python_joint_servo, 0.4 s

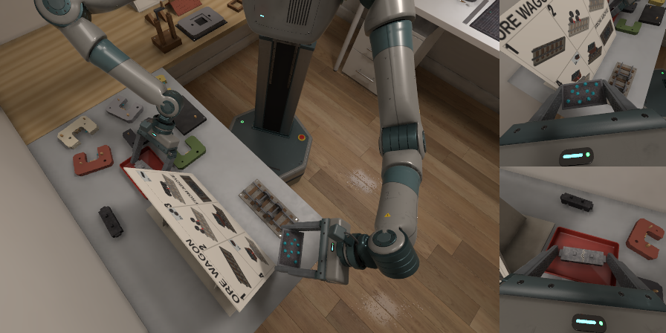R joints 86 45 -127 119 -158 75 122, 618 -321 24, 62 -25 -74, -37 -93 0, 122. L joints 56 25 -29 66 -100 93 -63, 753 180 156, 6 -66 -75, -100 -9 0, 91. Torso joints 760. Base. Camera 879 108 832, -43 -11 -90, -29 96 3
right.servo_j([1.495, 0.789, -2.224, 2.081, -2.761, 1.313, 2.137])
right.gripper.move(0.122)
left.servo_j([0.976, 0.441, -0.503, 1.152, -1.752, 1.626, -1.094])
left.gripper.move(0.091)
torso.move(0.760)
base.move(0.000, 0.000, 0.000)

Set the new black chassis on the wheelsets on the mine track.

right.servo_j([1.579, 0.876, -2.156, 2.129, -2.636, 1.307, 2.012])
right.gripper.move(0.128)
left.servo_j([0.976, 0.441, -0.503, 1.153, -1.752, 1.627, -1.093])
left.gripper.move(0.087)
